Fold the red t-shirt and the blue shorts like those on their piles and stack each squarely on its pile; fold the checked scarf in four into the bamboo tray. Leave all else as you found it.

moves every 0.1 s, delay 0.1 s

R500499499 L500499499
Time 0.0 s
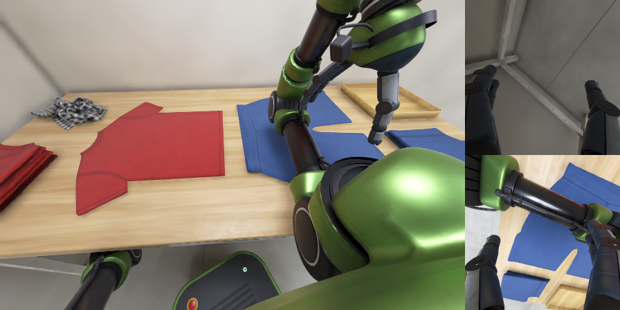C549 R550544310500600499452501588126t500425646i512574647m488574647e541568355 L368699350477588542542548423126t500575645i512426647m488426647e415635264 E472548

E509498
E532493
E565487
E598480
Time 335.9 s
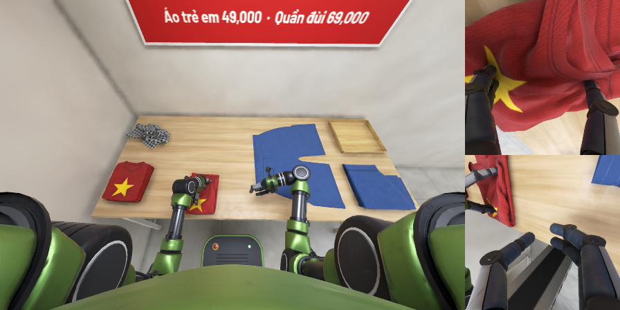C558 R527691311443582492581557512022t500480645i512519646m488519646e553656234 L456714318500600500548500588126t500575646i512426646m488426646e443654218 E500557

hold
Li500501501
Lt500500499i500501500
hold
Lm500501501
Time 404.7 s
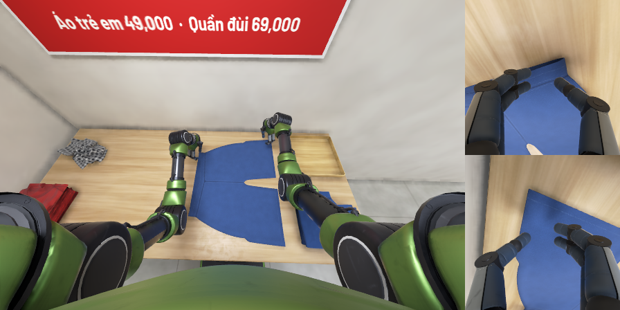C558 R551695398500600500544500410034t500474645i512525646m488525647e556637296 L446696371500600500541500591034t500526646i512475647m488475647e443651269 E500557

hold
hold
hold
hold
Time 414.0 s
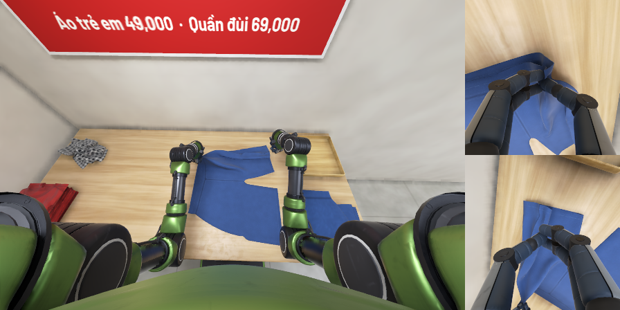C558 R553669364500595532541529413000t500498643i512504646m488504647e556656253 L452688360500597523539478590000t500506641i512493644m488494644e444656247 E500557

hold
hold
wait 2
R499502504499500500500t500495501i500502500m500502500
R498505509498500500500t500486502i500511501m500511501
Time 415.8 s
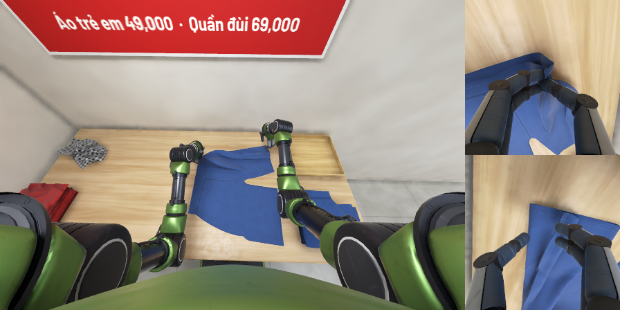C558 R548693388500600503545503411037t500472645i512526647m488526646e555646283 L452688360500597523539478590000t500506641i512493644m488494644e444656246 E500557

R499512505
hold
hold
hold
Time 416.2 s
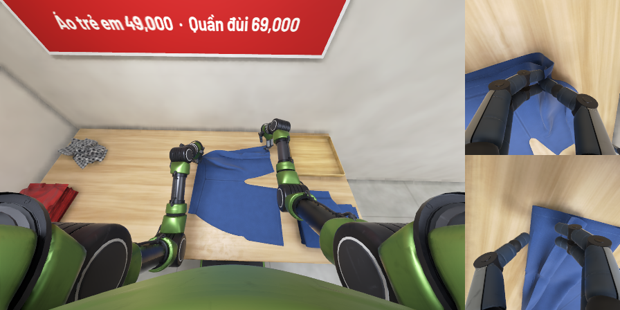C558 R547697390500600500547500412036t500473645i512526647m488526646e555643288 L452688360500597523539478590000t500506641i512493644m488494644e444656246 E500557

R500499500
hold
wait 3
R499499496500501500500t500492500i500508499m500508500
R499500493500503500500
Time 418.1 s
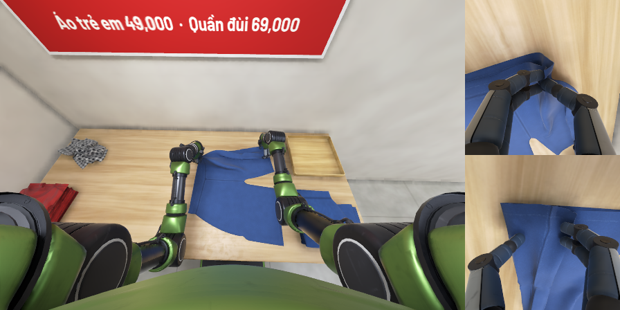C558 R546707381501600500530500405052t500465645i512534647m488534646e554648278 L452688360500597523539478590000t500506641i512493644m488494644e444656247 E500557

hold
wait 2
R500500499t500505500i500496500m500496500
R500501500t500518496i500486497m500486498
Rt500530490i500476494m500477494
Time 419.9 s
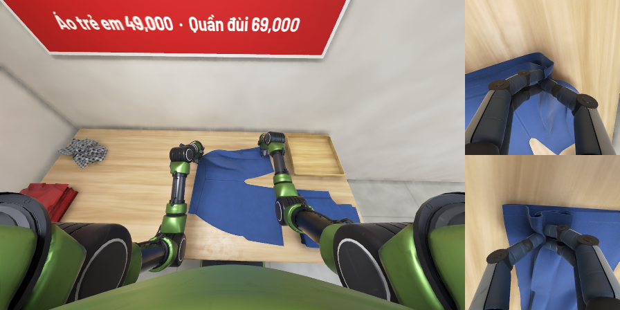C558 R546708381501600500530500405000t500493641i512508644m488508643e554648278 L452688360500597523539478590000t500506641i512493644m488494644e444656247 E500557

hold
Rt500520488
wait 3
R500495499
R500489499501500501500
R500480500502500501500
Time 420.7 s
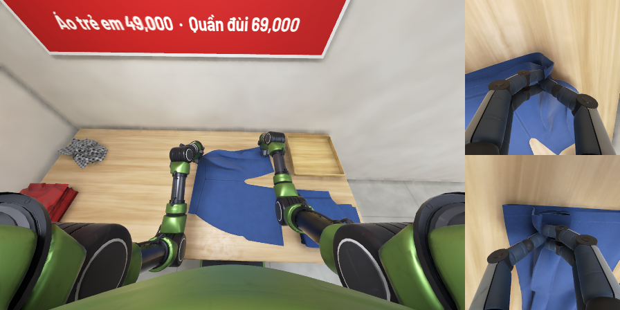C558 R546707381501600500530500405000t500494641i512507643m488507644e554648278 L452688360500597523539478590000t500506641i512493644m488494644e444656247 E500557

R500473499503499501500 L501499499501500500500
R500465499504499500500t500520488m500483492
R500460498505499500500
R500457495506499500500 L501499499501500500500
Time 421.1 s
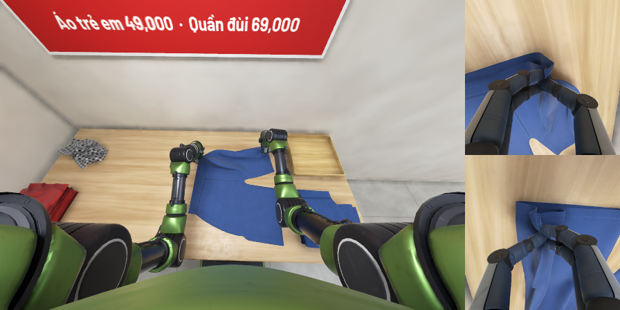C558 R546699381500600504531503405000t500494641i512507643m488507644e554649276 L452688360500597524539478589000t500506641i512493644m488494644e444656246 E500557

R500456492507498500500m500483491 L501499499
R501457487508498500500 L501498498501500500500
R502458482509498500500
R502459479509498500500 L501497497502500500500
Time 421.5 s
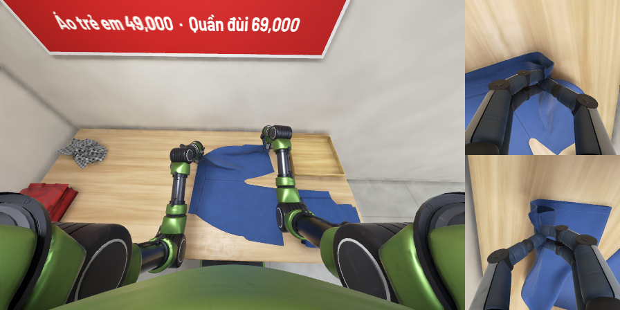C558 R546685379500599512532511406000t500494641i512507643m488506644e554650273 L453688360500597525539477589000t500506641i512493644m488494644e445656246 E500557

R502460477509498500500
R502462475509498499500 L500497497
R502464474509498499500 L500497496501500500500
R502466471509498499500 L500496495
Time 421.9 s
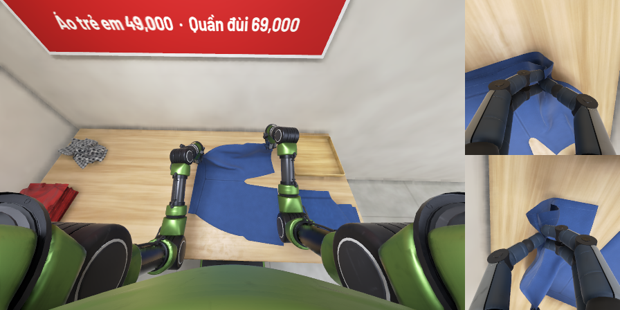C558 R547673372500598522534521408000t500494641i512507643m488506644e554653265 L453687360500597526539476589000t500506641i512493644m488494644e444656245 E500557

R502468469510498500500 L500496494501500500500
R502471468509498500500 L501496494
R502475469508498500500 L501496495501500500500
R501481474506499499500 L501496496
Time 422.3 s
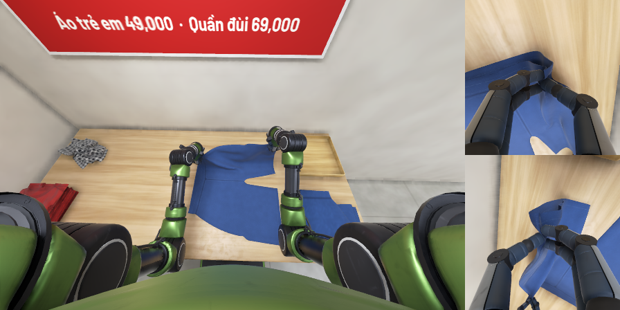C558 R548663363499595532536530412000t500494641i512507643m488506644e555655255 L453686358500596527539475589000t500506641i512493644m488494644e444656243 E500557

R501486480505499499500 L500497497
R500491487
R500495493
hold
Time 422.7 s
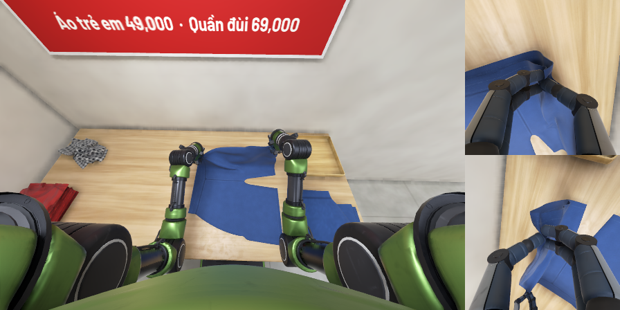C558 R548658358500593537538534414000t500494641i512507643m488506644e555656248 L453686358500596527539475589000t500506641i512493644m488494644e444657243 E500557

L500499499
hold
hold
hold
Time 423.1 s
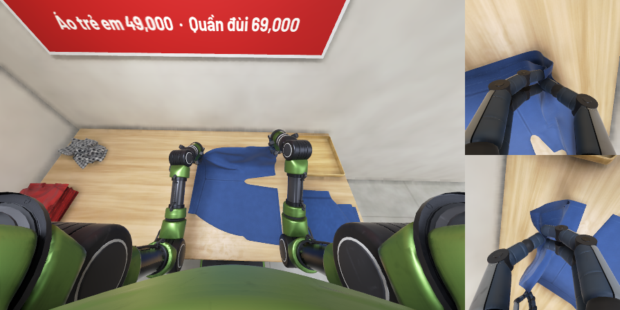C558 R548658357500593537538534414000t500494641i512507643m488506644e555656247 L453686358500596527539475589000t500506641i512493644m488494644e444657242 E500557

hold
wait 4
R500499500 L500499500 B499500500
R500499501 L500499501 B498500500
R500499502 L500499502 B497500500
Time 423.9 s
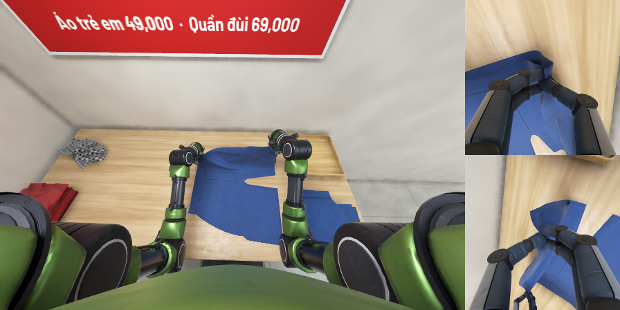C558 R548658357500593537538534414000t500494641i512507643m488506644e555656247 L453686358500596527539475589000t500506641i512493644m488494644e444657242 E500557

R500499504 L500499504 B496500500
R500499505 L500499506 B494500500
R500499507 L500499507 B493500500
R500499508 L500499508 B493500500
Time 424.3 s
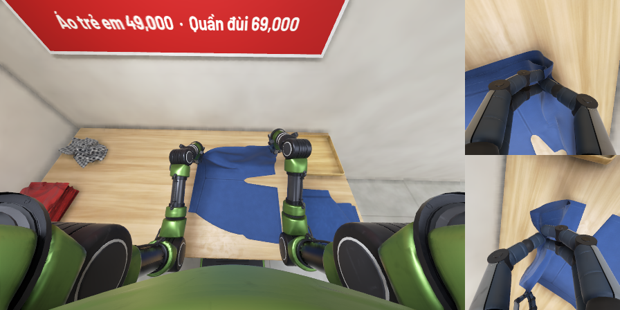C558 R548658359500593537538534414000t500494641i512507643m488506644e555656249 L453686359500596527539475589000t500506641i512493644m488494644e445656244 E500557

R500499510 L500499509 B492500500
R500499512 L500499512 B490500500
R500499513 L500499513 B489500500
R500499513 L500498514501500500500 B489500500
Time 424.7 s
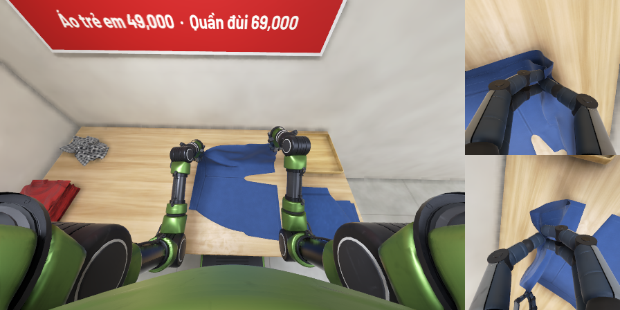C558 R548658362500593537538534414000t500494641i512507643m488506644e555656252 L453686362500596527539475589000t500506641i512493644m488494644e445656247 E500557

R500499514 L500499514 B488500500
R500499516 L500499516 B487500500
R500499517 L500499517 B486500500
R500498518 L500499518 B486500500
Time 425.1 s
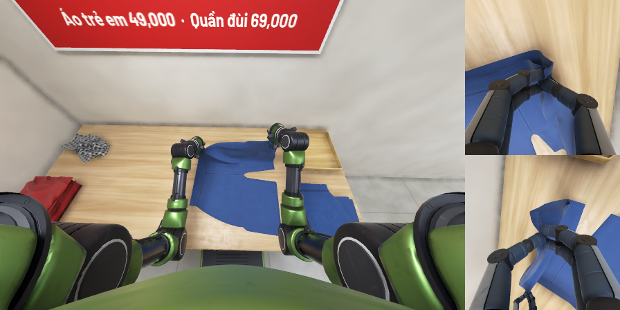C558 R548658367500593537538534414000t500494641i512507643m488506644e555655256 L453686367500596528539474589000t500506641i512493644m488494644e445656251 E500557

R500499519 L500499519 B485500500
R500499520 L500499520 B485500501
R500499520 L500499521 B484501501
R500499521 L500499521 B484501500
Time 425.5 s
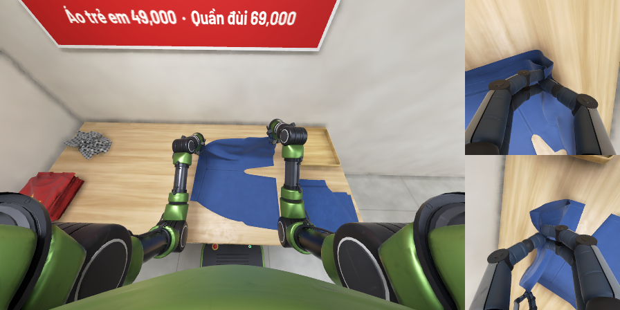C558 R548658373500593537538534414000t500494641i512507643m488506644e555654262 L453686373500596528539474589000t500506641i512493644m488494644e445655257 E500557

R500499521 L500499521 B483500500
R500498521 L500499521 B483500500
R501499521 L501499522 B483500500
R501498522 L500498523 B483500500
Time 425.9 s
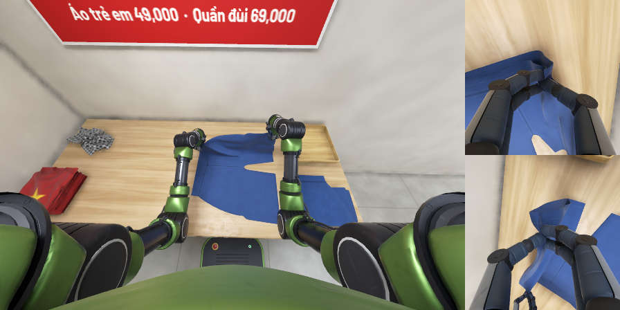C558 R548658380500593537538534414000t500494641i512507643m488506644e555652268 L453686380500596528539475589000t500506641i512493644m488494644e445653264 E500557

R500499523 L500499523 B483500500
R500498523 L500499522 B483500500
R500499522 L500499522 B483500500
R500499521 L500499521 B483500500
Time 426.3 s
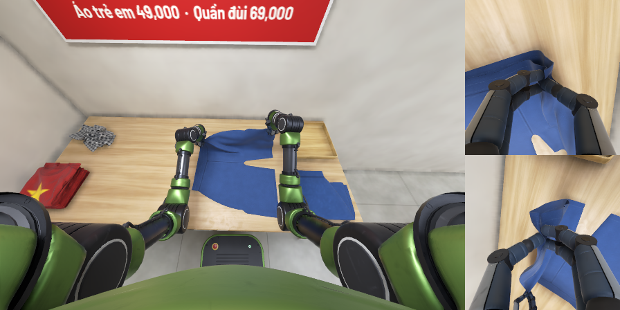C558 R548658388500593537538534414000t500494641i512507643m488506644e555650274 L453686388500596528539474589000t500506641i512493644m488494644e445650271 E500557

R500499521 L500498521 B484500500
R500499520 L500498521 B484500500
R500498521 L500499521 B484500500
R500499520 L500499520 B485500500
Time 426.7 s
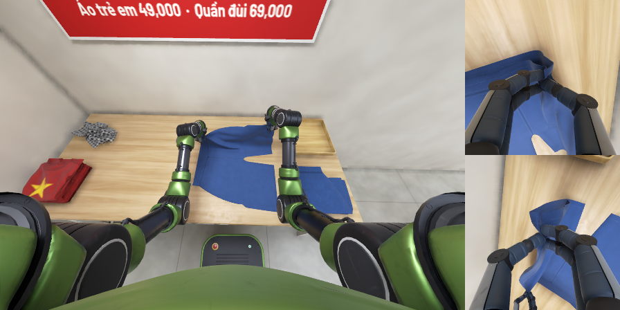C558 R548658395500593537538534414000t500495641i512507643m488506644e555647280 L453686395500596528539474589000t500506641i512493644m488494644e445648278 E500557

R500498519 L500499519 B486500500
R500499518 L500498518 B486500500
R500498517 L500499517 B487500500
R500498516 L500499516 B488500500
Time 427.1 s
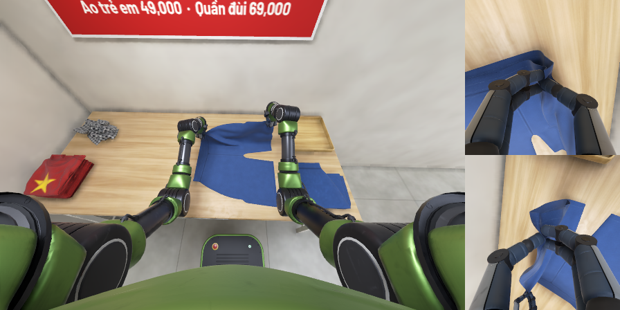C558 R548658401500593537538534414000t500495641i512507643m488506644e555644285 L453686402500596528539474589000t500506641i512493644m488494644e445644284 E500557

R500498515 L500499515 B489500500
R500500514 L500499514 B489500501
R500499513 L500498513 B490500501
R500499511 L500498511 B491501500
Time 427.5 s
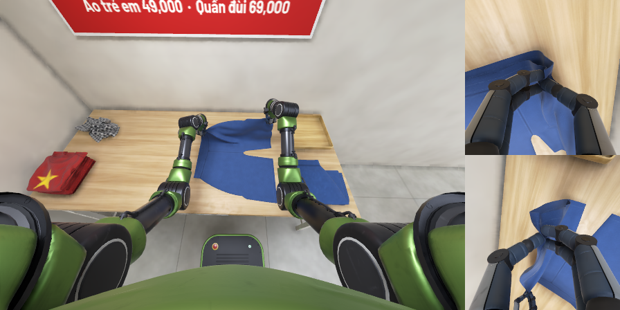C558 R547658407500593537538534414000t500495641i512507643m488506644e555642289 L453686407500596528539474589000t500506641i512493644m488494644e445641289 E500557

R500498510 L500498510 B492501499
R500498509 L500499509 B493500500
R500499507 L500500507 B495499500
R501499505 L500499506 B496500500
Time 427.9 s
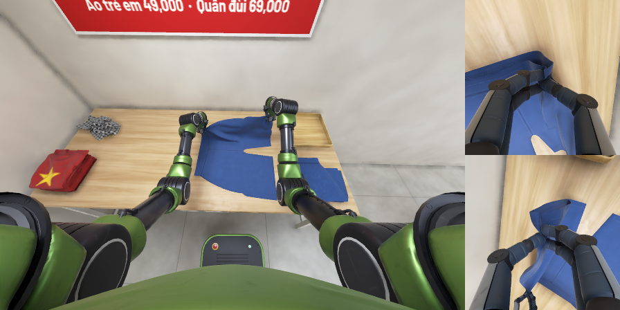C558 R548658410500593537538534414000t500495641i512507643m488506644e555640293 L453686411500596528539474589000t500506641i512493644m488494644e445639293 E500557

R501499504 L500499505 B496500500
R500499503
hold
hold
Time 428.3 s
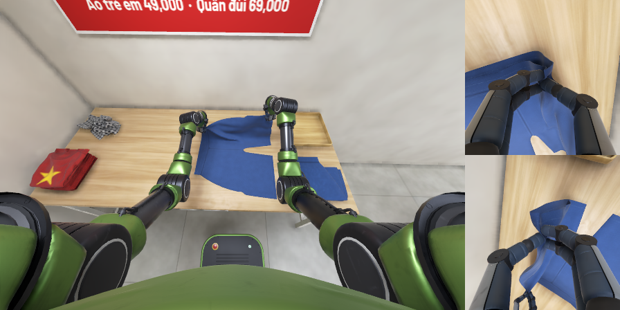C558 R547658412500593537538534414000t500495641i512507643m488506644e555639294 L453686412500596528539474589000t500506641i512493644m488494644e445637294 E500557

hold
hold
hold
hold
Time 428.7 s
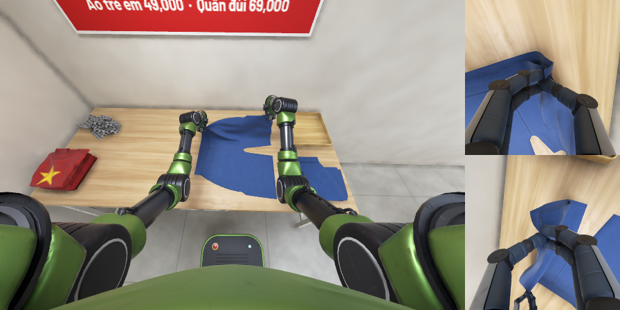C558 R547658412500593537538534414000t500495641i512507643m488506644e555638294 L452686413500596528539474589000t500506641i512493644m488494644e445637294 E500557

hold
hold
R500495496 L500497496
R500491493501500500500 L500494493501500500500
R500485487502500500500 L500489488502500500500
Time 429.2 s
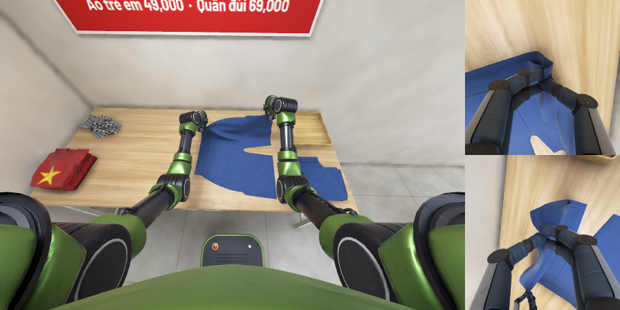C558 R547658412500593537538534414000t500495641i512507643m488506644e555639294 L453685412500596528539474589000t500506641i512493644m488494644e445637294 E500557

R500480482503500500500 L500486483503500500500
R499476477503500500500 L499484477503500500500
R499475472503500500500 L499483474504500500500
R499476469503500500500 L499483472504500500500
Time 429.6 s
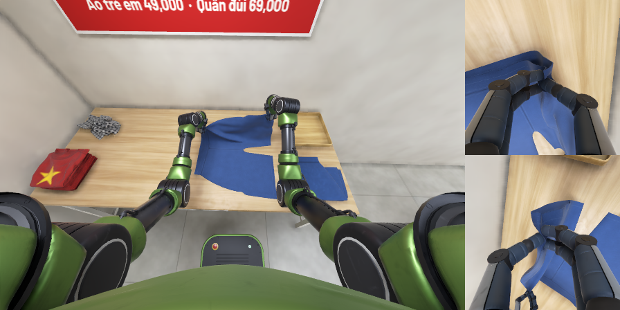C558 R548653408500592540538537415000t500495641i512507643m488506644e555641291 L453682408500595530539472588000t500506641i512493644m488494644e445641289 E500557

R499477467503500500500 L500484471505500500500
R500479465504500500500 L500485469505500500500
R500480463504500500500 L500486468505500500500
R500483462504500500500 L500488468504500500500
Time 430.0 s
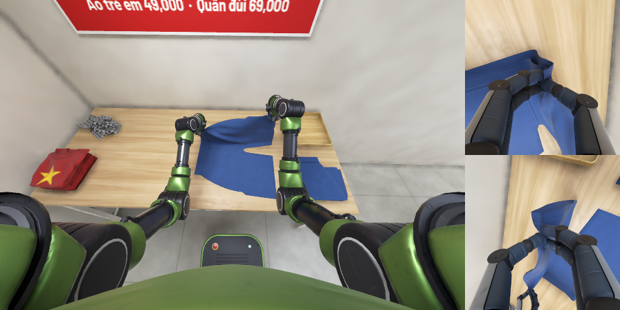C558 R547646398500590543538540416000t500495641i512507643m488506644e555645284 L452677400500594535539467586000t500506641i512493644m488494644e445647279 E500557

R500486461503500500500 L500490467504500500500
R500492461503500500500 L500494468504500500500
R500497461 L499499468505500500500
R500503461502500500500 L499503469505500500500
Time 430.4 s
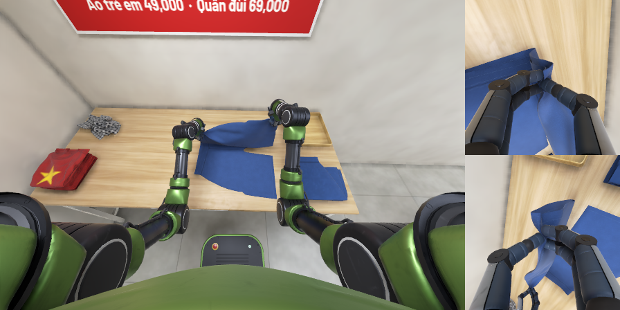C558 R547641387500588547538544418000t500495641i512507643m488506644e555649276 L453674390500592540539463585000t500506641i512493644m488494644e445651269 E500557

R500507462502500500500 L499506469504500500500
R501511464502500500500 L499509471504500500500
R501512468 L499510474503500500500
R501512474501500500500 L499510480503500500500
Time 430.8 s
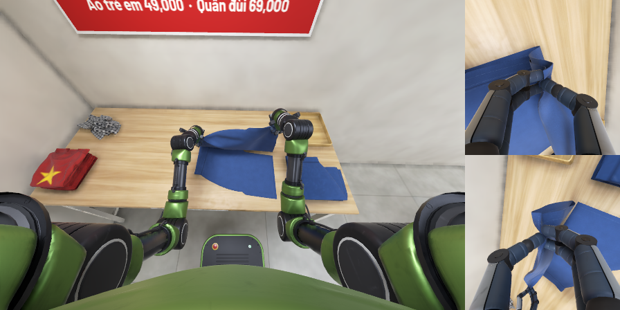C558 R548643375500587549538546419000t500495641i512507643m488506644e555653264 L452675380500590544539459583000t500506641i512493644m488494644e445655257 E500557

R501510480501500500500i500482492 L499509485
R500507487 L499506491
R500504493 L499503495
Rt500521488
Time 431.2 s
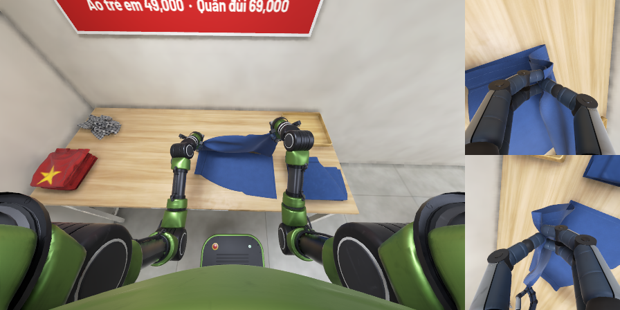C558 R548646368500587550538547420000t500495641i512506644m488506644e555655255 L452678376500588547539457582000t500506641i512493644m488494644e445656251 E500557

hold
Ri500482491
Rt500521487m500482491
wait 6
R501503496 L500500497501500500500
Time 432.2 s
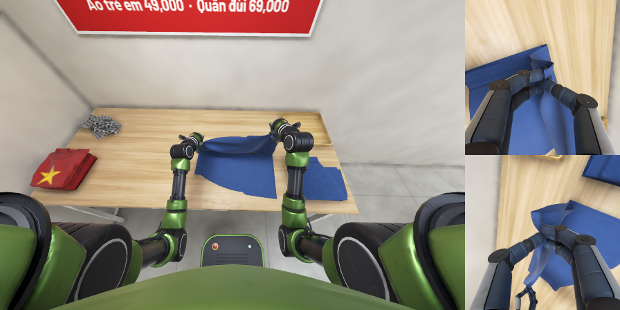C558 R548647368500587550538546420000t500495641i512507644m488506644e555655255 L452679375500588547539457582000t500506641i512493644m488494644e445656250 E500557

R502508493 L500502494
R504516487501500500500 L500505490502500500500
R504522483 L499507487503500500500
R504528477502500500500 L499509485504500500500
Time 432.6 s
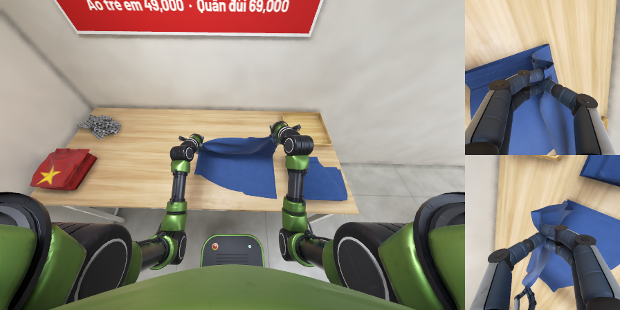C558 R549650365500586550538547420000t500495641i512507644m488506644e555656251 L452680373500588548539456581000t500506641i512493644m488494644e445656248 E500557

R504532473502500500500 L499511484504500500500
R503534470502500500500 L499512484
R502534467502500500500 L500513484503500500500
R501533466 L500513484503500500500
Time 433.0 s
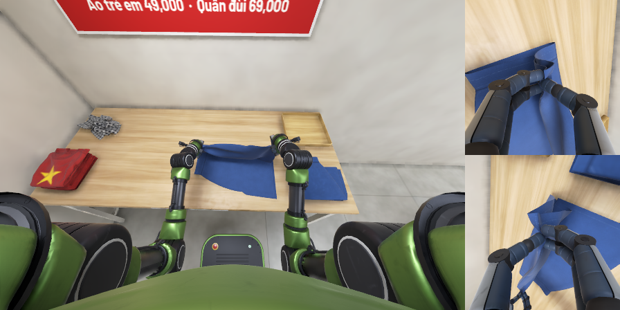C558 R550660358500585552538548421000t500495641i512507644m488506644e555657238 L452683369500586551539453579000t500505641i512493644m488494644e444657242 E500557

R501532464502500500500 L500513485503500500500
R501532464502500500500 L500513485503500500500
R500533464502500500500 L500513486503500500500
R500533465502500500500 L500514485503500500500
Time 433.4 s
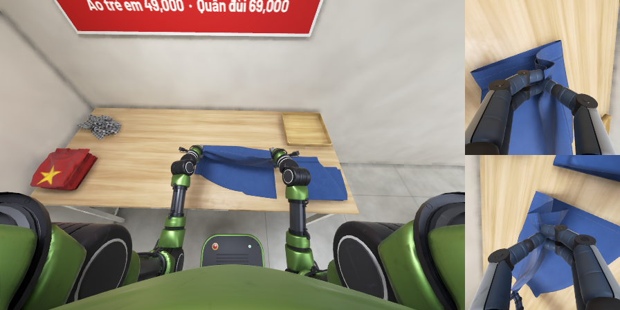C558 R550671347500584554538550422000t500495641i512507644m488506644e554655222 L452688365500584554539451578000t500505641i512493644m488494644e444657236 E500557

R500534465 L500514486
R500534465502500500500 L500515485502500500500
R500534465 L500514486503500500500
R500534465 L500515485
